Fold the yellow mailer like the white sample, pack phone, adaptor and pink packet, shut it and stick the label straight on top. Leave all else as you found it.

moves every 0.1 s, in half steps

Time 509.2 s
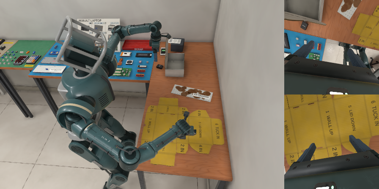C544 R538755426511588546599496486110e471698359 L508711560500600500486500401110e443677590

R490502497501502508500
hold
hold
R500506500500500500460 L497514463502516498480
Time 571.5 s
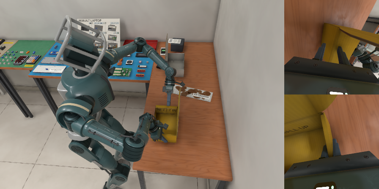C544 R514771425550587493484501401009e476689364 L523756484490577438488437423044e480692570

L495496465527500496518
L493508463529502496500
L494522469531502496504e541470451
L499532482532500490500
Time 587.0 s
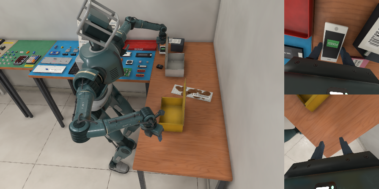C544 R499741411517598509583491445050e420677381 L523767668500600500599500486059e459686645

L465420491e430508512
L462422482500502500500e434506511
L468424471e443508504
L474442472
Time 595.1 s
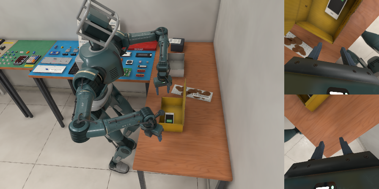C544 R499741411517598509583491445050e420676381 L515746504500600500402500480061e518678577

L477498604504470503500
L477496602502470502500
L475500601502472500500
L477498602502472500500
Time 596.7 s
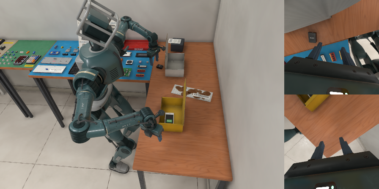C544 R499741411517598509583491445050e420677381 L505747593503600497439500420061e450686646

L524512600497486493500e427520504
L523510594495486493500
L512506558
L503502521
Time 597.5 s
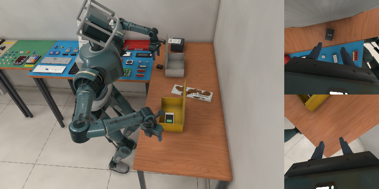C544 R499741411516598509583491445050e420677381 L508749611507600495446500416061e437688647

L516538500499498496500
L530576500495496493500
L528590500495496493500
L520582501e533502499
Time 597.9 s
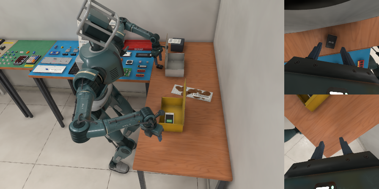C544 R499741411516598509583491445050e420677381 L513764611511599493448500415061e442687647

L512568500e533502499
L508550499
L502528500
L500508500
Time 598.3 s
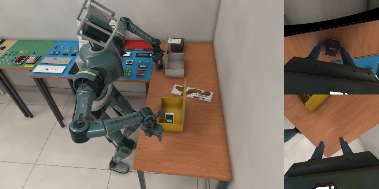C544 R499741411516598509583491445050e420677381 L515773611512599493448500415061e448687646

hold
L500498500500500500497
L500500500
hold
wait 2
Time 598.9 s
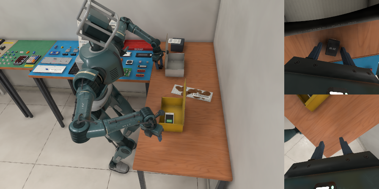C544 R499741411517598509583491445050e420677381 L515773611512599493448500415058e448687646

L500500500500500500497
L500500500500500500497
hold
L500500500500500500497
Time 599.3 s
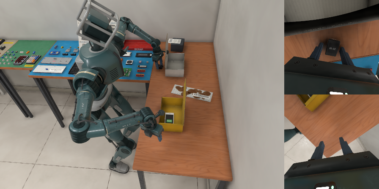C544 R499741411517598509583491445050e420677381 L515773611512599493448500415052e448687646

hold
L500500500500500500497
hold
L500500500500500500497
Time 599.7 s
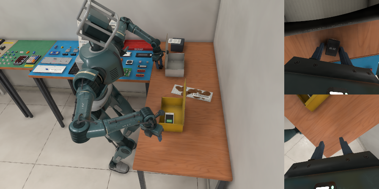C544 R499741411516598509583491445050e420677381 L515773611512599493448500415046e448687646

hold
L500500500500500500497
hold
L500500500500500500497
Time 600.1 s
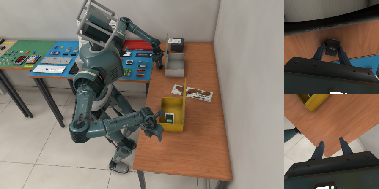C544 R499741411516598509583491445050e420677381 L515773611512599493448500415040e448687646

hold
L500500500500500500497
hold
L500500500500500500497
hold
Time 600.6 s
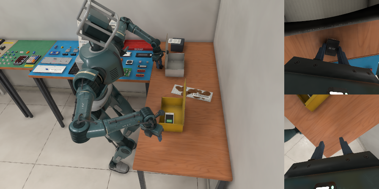C544 R499741411516598509583491445050e420677381 L515773611512599493448500415036e448687646

L498494500500500500497
L494468497
L489440494500502500500
L482428485502504502500
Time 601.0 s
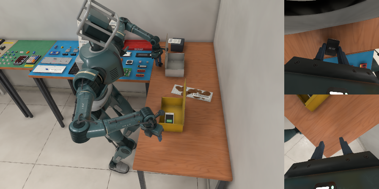C544 R499741411517598509583491445050e420677381 L513764610511599493447500415036e444687647

L477430476502506502500
L476432472502506502500
L477438474501506504500e490508499
L486462486
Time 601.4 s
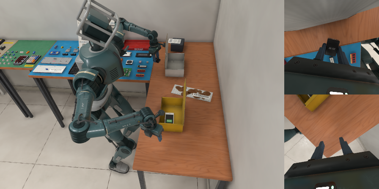C544 R499741411517598509583491445050e420677381 L508750605509599494444500417036e440688647

hold
L500500500
hold
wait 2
L488492458503506505500
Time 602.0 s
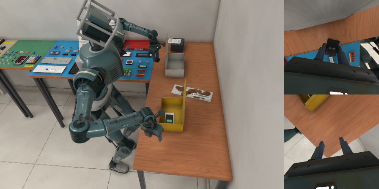C544 R499741411516598509583491445050e420677381 L508750605509599494444500417036e439688647

L478484416507512509500
L473480397509514509500
L474482397509514509500
L481484396507516509500
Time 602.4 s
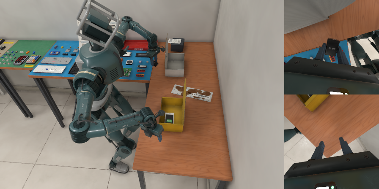C544 R499741411516598509583491445050e420677381 L503746585502600499436501423036e457685645

L491488396505518507500
L497492394503518505500e628472442
L503494395501520504500
L515496397498526502500
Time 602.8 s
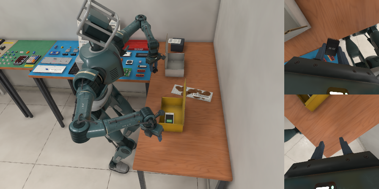C544 R499741411516598508583491445050e420677381 L503744562498600502426500432036e485679633

L525502397496532499500
L533504398494534499500
L535504400492536499500
L537504400490538497500e556494417
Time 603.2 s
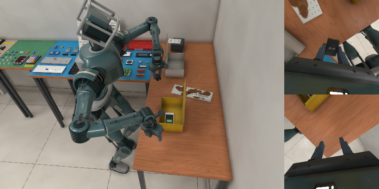C544 R499741411516598508583491445050e420677381 L509745540499600499412499453036e504678614

L536504402490536497500
L539504401490536497500
L537504400490538499500
L536504402490538497500
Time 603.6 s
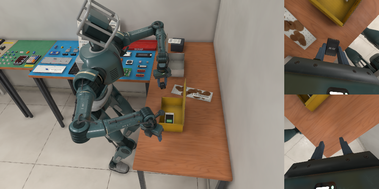C544 R499741411516598508583491445050e420677381 L517746518499600493402498479036e513678595

L538504403490536497500
L539504401492536497500e521508414
Re500498500 L536510404492536497500e514510415
L527540425492528497500e508524432
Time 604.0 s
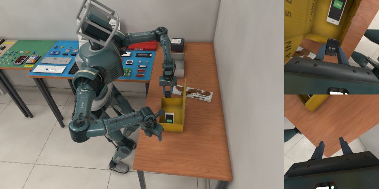C544 R499741411517598508583491445050e421676381 L525747497498599488400499506036e518680577

L519574452494518497500
L511586477
L505590495498502500500
L502576502
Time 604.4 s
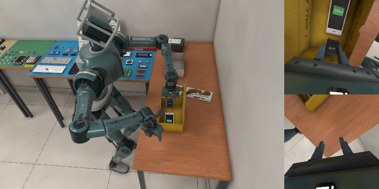C544 R499741411517598509583491445050e420677381 L527765490498599486401500514036e518691569

L502556502
L500528502
L500510502500500500513
hold
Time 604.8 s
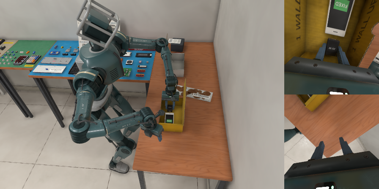C544 R499741411517598509583491445050e420677381 L527772491498599486401500514037e517695569

hold
hold
hold
hold
L500454500e503470505
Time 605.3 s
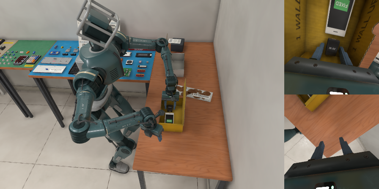C544 R499741411516598509583491445050e420677381 L527772491498599486401500514049e517695569

L500410500e505448511
Re500500500 L500390502e504440513
L497398510502500500521e503446519
L489412535e498452540
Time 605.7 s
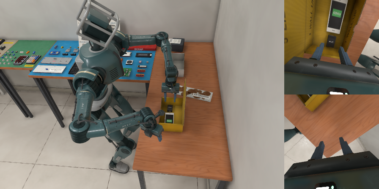C544 R498741411516598509583491445050e420677381 L527751492498599486401500514053e518684572

L477430561504500499500
L469462586
L464488596504498501500
L461502601506498501500
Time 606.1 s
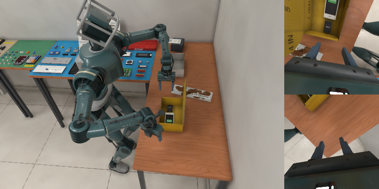C544 R499741411517598509583491445050e420677381 L521742508499599488401500514070e516678588

L461502603506500501500e469494590
L462502606506500501500e460492593
L463502604506498501500
L461502603506498501500
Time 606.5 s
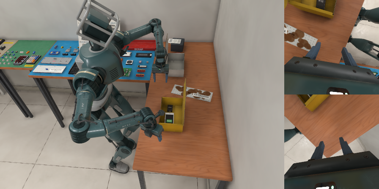C544 R499741411516598509583491445050e420677381 L513742530499600492401500513070e507677608

L461502601506500499500
L463502602
L467502602504498501500
L473504603
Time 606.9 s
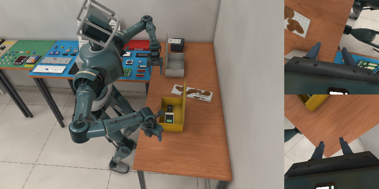C544 R499741411517598509583491445050e420677381 L505742552500600495401500512070e491679628

L481506604
L488506607
L497506607500500500500
L503506606498500500500
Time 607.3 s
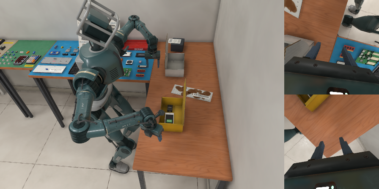C544 R499741411517598509583491445050e420677381 L501743575500600495401500512070e465683643

L509506606e389522524
L513504607498500500500e403522514
L517502604e420518509
L517502606498498500500e439508501
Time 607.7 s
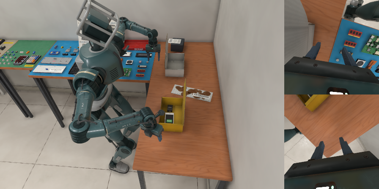C544 R499741411517598509583491445050e420677381 L503744598499600493401500512070e444688647

L519504606e454506499
L519504606e464510499
L517504606498500500500
L517504606
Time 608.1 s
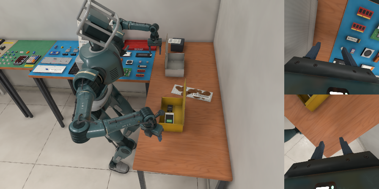C544 R499741411517598509583491445050e420677381 L507745621499600491401500511070e435689646

L519502606498500500539
L519502604e506500501
L521502606500498500500e518504501
L525504605500496500500
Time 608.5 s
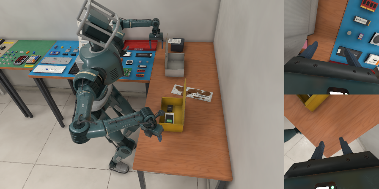C544 R499741411516598509583491445050e420677381 L510745644499599489400500510092e436689646

L534504600498496500500
L557506583498496500500
L582506560498496500500
L601508529500494500500
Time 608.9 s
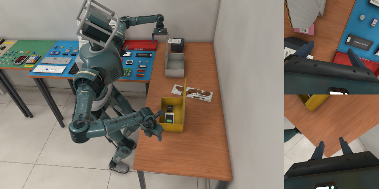C544 R499741411517598509583491445050e420677381 L521746662499599486400500507109e451686646

L607510503500494500500
L608510483
L601512472502498500500
L564508477
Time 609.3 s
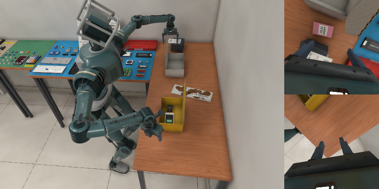C544 R499741411517598509583491445050e420677381 L543748661499599486400499504109e476683638

L524504489
L502500498500498498500
hold
hold
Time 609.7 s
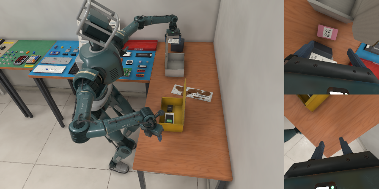C544 R499741411517598509583491445050e420677381 L546749659499599486400500503109e478683637

L521534483494502499500
L537568465490502501500
L532588462492502501500
L514586474
